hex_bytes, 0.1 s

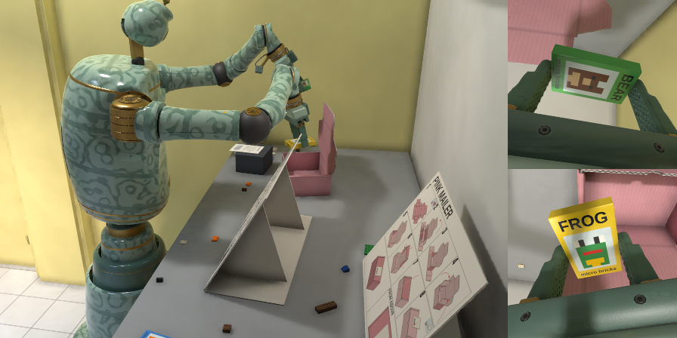R 145 503 1406, 26 97 5, -31 4 95, 54. L 159 370 1622, 61 79 3, 4 -7 100, 84. Base. Camera 1495, 0 39 92, 100 1 0

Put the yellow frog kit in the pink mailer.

7B58A08CD7E583280B871800800800800800800422800800800
